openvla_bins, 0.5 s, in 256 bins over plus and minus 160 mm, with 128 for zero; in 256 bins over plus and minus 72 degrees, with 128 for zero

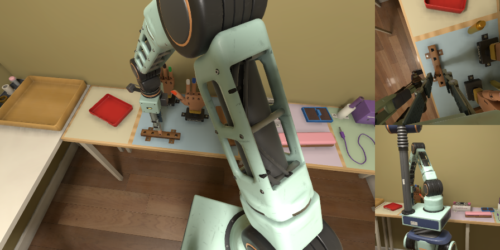R -120 -11 750, 0 55 83, 12 -83 55, 31. Base. Camera 729, 0 -55 -84

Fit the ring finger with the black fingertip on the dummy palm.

128 133 135 128 128 128 58 128 128 128
